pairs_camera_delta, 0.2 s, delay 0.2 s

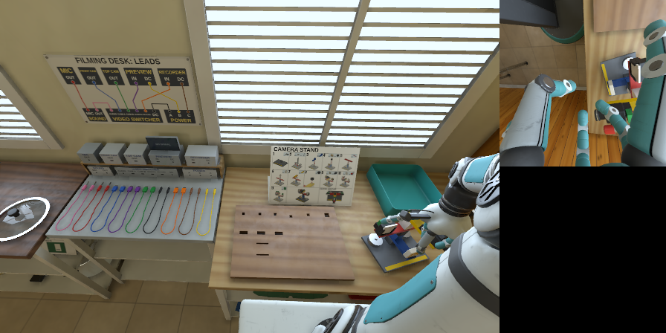R 507 223 626, 7 80 59, 86 -35 38, 45, tips 0 -31 146, 110 -35 130, 18 25 147, -18 25 146, -110 -36 130. Base. Camera 1720, 0 -70 -71

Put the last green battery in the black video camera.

position x=-4 y=+3 z=-3 rotation rx=-0.3 ry=-0.2 rz=+0.3 grip=+1 index index_x=+1 index_y=-1 index_z=-2 middle middle_x=+0 middle_y=+0 middle_z=+0 ring ring_x=+0 ring_y=+1 ring_z=+0 little little_x=-2 little_y=-1 little_z=-2 | base forward=+0 left=+0 turn_left=+0.0
